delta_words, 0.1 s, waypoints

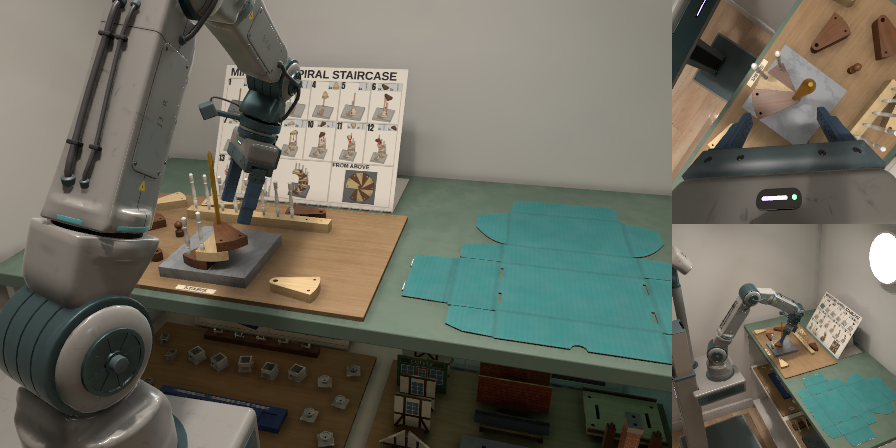R -182 395 890, -34 93 -16, -41 0 91, 94. Camera 511, -1 44 90, 100 3 0

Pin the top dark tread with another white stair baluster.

R right 30 up 21 away 49 tipaway 2 cw 16 tipright 9 close 3
